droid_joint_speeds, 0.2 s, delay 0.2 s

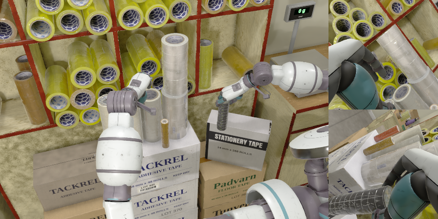R joints 137 36 -86 106 93 -50 -26, 752 66 1069, 47 7 -88, -2 100 6, 29, tips 22 23 153, 22 90 154, 8 56 78. L joints 67 95 10 105 114 -60 -10, 609 493 1332, 51 -18 -84, -73 44 -53, 60, tips 21 -18 153, 30 -98 155, 6 -98 155. Torso joints 306. Camera -419 690 2122, 74 -20 -64, -29 -96 -4

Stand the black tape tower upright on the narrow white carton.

[-0.08, 0.27, 0.08, -0.09, 0.25, -0.09, -0.45, 0.88, 0.000, 0.000, 0.000, 0.000, 0.000, 0.000, 0.000, 0.000, 0.000, -0.63, 0.13, 0.16, -0.26, 0.62, -0.07, -1.34, 0.49, 0.000, 0.000, 0.000, 0.000, 0.000, 0.000, 0.000, 0.000, 0.000, 0.002]
